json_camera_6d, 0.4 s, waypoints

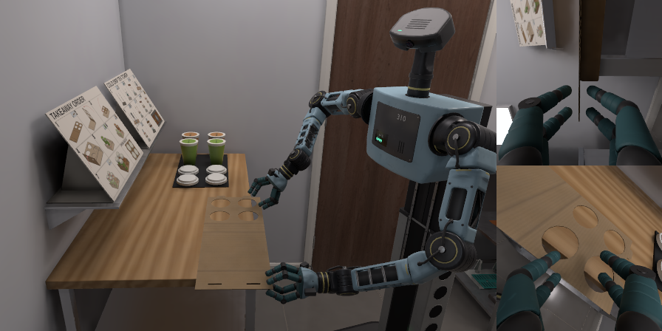R 40 129 1491, -72 69 8, -55 -63 55, 55, tips 19 -34 131, 19 37 131, -19 37 131, -19 -36 131. L 64 339 1095, -100 0 -5, -2 93 37, 20, tips 19 18 131, 19 -18 131, -19 -18 131, -19 18 131. Base. Camera 717, 2 -93 -37
{"right": {"position": [0.040, 0.129, 1.491], "rotation": [-0.431, -0.348, -0.833, -0.546, -0.635, 0.547], "gripper": 0.055, "thumb": [0.019, -0.034, 0.131], "index": [0.019, 0.037, 0.131], "middle": [-0.019, 0.037, 0.131], "ring": [-0.019, -0.036, 0.131]}, "left": {"position": [0.064, 0.339, 1.095], "rotation": [-0.043, -0.367, 0.929, -0.022, 0.930, 0.366], "gripper": 0.020, "thumb": [0.019, 0.018, 0.131], "index": [0.019, -0.018, 0.131], "middle": [-0.019, -0.018, 0.131], "ring": [-0.019, 0.018, 0.131]}, "base": [0.000, 0.000, 0.000]}

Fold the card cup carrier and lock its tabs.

{"right": {"position": [0.083, 0.136, 1.496], "rotation": [-0.174, -0.105, -0.979, -0.387, -0.907, 0.166], "gripper": 0.023, "thumb": [0.019, -0.021, 0.131], "index": [0.019, 0.018, 0.131], "middle": [-0.019, 0.018, 0.131], "ring": [-0.019, -0.018, 0.131]}, "left": {"position": [0.064, 0.339, 1.096], "rotation": [-0.043, -0.367, 0.929, -0.021, 0.930, 0.366], "gripper": 0.020, "thumb": [0.019, 0.018, 0.131], "index": [0.019, -0.018, 0.131], "middle": [-0.019, -0.018, 0.131], "ring": [-0.019, 0.018, 0.131]}, "base": [0.000, 0.000, 0.000]}
